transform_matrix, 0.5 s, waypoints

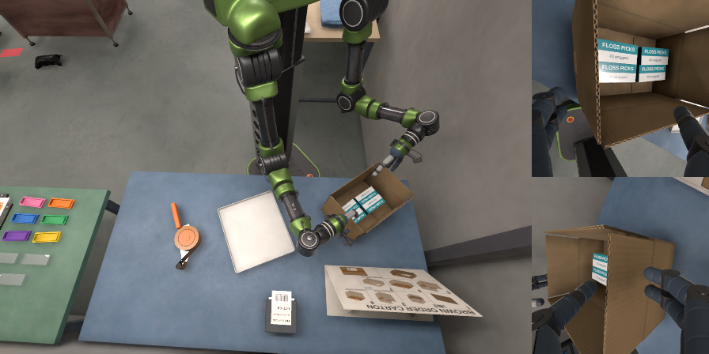R 588 -167 976, 19 69 -70, 15 -72 -68, 54, tips 0 -36 146, 12 35 147, -12 36 147. L 511 96 992, 13 -46 -88, -8 -89 46, 125, tips 0 72 146, 12 -71 147, -12 -70 147. Base. Camera 597 -550 1910, -35 23 -91, 59 81 -3
right matrix: 0.970 0.150 0.191 0.588 -0.024 -0.722 0.692 -0.167 0.242 -0.675 -0.697 0.976; gripper: 0.054; thumb: 0.000 -0.036 0.146; index: 0.012 0.035 0.147; middle: -0.012 0.036 0.147
left matrix: 0.989 -0.084 0.126 0.511 -0.016 -0.885 -0.465 0.096 0.150 0.457 -0.876 0.992; gripper: 0.125; thumb: 0.000 0.072 0.146; index: 0.012 -0.071 0.147; middle: -0.012 -0.070 0.147
base: 0.000 0.000 0.000

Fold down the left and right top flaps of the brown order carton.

right matrix: 0.971 0.149 0.187 0.588 -0.022 -0.722 0.692 -0.167 0.238 -0.676 -0.698 0.975; gripper: 0.055
left matrix: 0.989 -0.082 0.120 0.510 -0.016 -0.883 -0.468 0.095 0.145 0.461 -0.875 0.990
